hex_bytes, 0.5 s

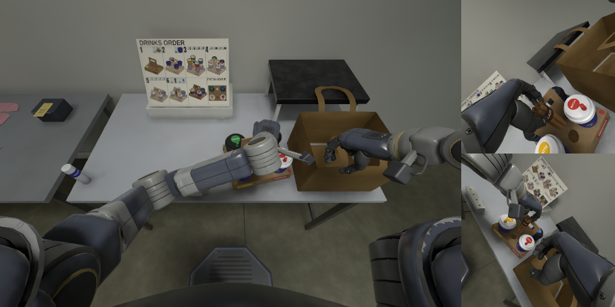R 278 398 235, 0 100 0, -48 0 88, 24, tips 15 27 124, 24 66 126, 6 66 125, -10 40 66, -22 39 60. L 127 478 368, 8 95 30, -25 31 -92, 27, tips 15 -24 124, 24 -65 125, 6 -67 125, -10 -43 56, -22 -41 51. Base. Head 0 56. Camera 720, 0 83 56, 100 0 0

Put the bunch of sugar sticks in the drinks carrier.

8078027FE800800800C038008008008008008008008008008008008008008008007FD908B2B800800800DF1800800800800800800800800800800800800800800800800800800800800
